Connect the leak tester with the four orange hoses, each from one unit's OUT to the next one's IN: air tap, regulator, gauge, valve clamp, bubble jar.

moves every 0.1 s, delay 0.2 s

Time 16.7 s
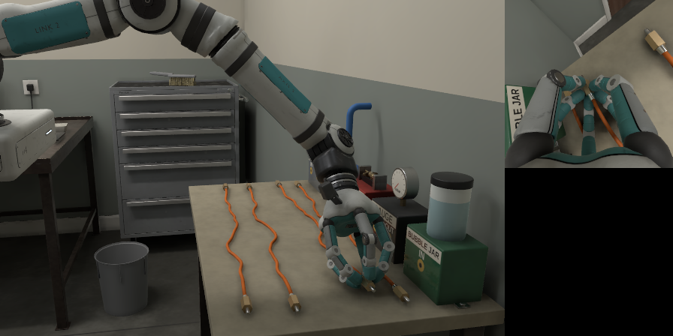C514 R546586420514568428487573567020t500477645i514495644m510513645r491513645l486495644e457480460

R499495500t500505498i493503497m495494496r505494496l507502497
R499491499t500512494i484505491m489486490r510486490l516505491
R499486499t500517490i478507484m485481483r514481483l522507484
R499481499t500512493r514483485
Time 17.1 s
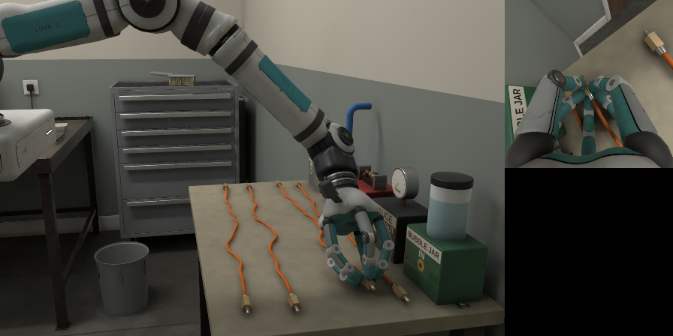C514 R546585420514568428487573567016t500480644i512496643m509511644r491511644l488496643e457479460

R499479500t500502499i486506490m491490491r509490491l514506490
R499481500t500503499i487506492m491490492r509490492l514506492
R499487500
R500492499
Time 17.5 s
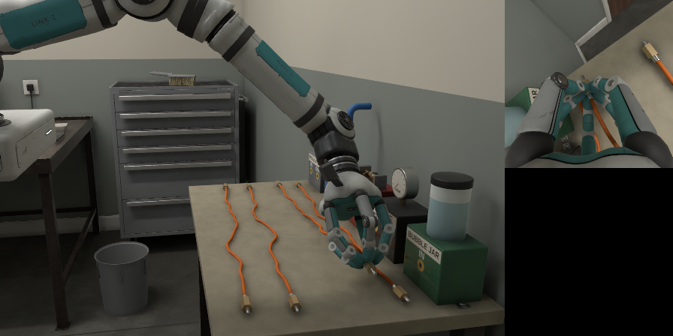C514 R546578420514568428487573567009t500486641i511495643m508509643r492509643l489495643e455474460

Rl514506491
Ri486506491
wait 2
R497493501501498500500
R496487503503495501500
